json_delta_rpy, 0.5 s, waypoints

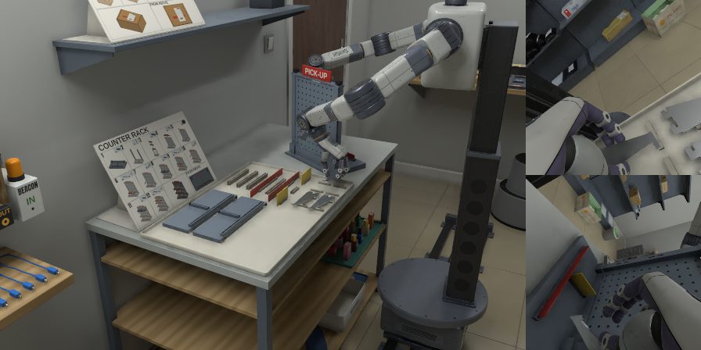R 564 -68 178, 23 48 -85, -81 58 11, 17, tips 15 31 125, 23 63 126, 6 63 125, -10 40 66, -22 39 60. L 371 319 61, 1 -2 -100, 100 -7 1, 22, tips 15 -25 124, 24 -59 126, 6 -64 125, -10 -43 56, -21 -40 53. Base. Camera -45 1941 791, 36 -84 -40, -92 -39 -2

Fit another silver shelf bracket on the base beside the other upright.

{"right": {"position": {"x": -26.4, "y": -6.4, "z": 119.0}, "rotation": {"roll": -18.5, "pitch": -1.1, "yaw": 9.4}, "thumb": {"thumb_x": 0.1, "thumb_y": -0.4, "thumb_z": 0.0}, "index": {"index_x": 0.0, "index_y": 0.1, "index_z": 0.0}, "middle": {"middle_x": 0.0, "middle_y": 0.1, "middle_z": 0.0}, "ring": {"ring_x": 0.0, "ring_y": 0.2, "ring_z": -0.1}, "little": {"little_x": 0.2, "little_y": 0.0, "little_z": 0.1}}, "left": {"position": {"x": 70.2, "y": -45.9, "z": 164.9}, "rotation": {"roll": -5.7, "pitch": 2.4, "yaw": 34.9}, "grip": 0.07, "thumb": {"thumb_x": 1.1, "thumb_y": -13.3, "thumb_z": -3.1}, "index": {"index_x": -1.5, "index_y": 7.9, "index_z": -2.7}, "middle": {"middle_x": -0.3, "middle_y": 5.3, "middle_z": -2.0}, "ring": {"ring_x": -0.5, "ring_y": 0.6, "ring_z": -0.1}, "little": {"little_x": 0.7, "little_y": 0.1, "little_z": 0.4}}, "base": {"forward": 0.0, "left": 0.1, "turn_left": 0.0}}
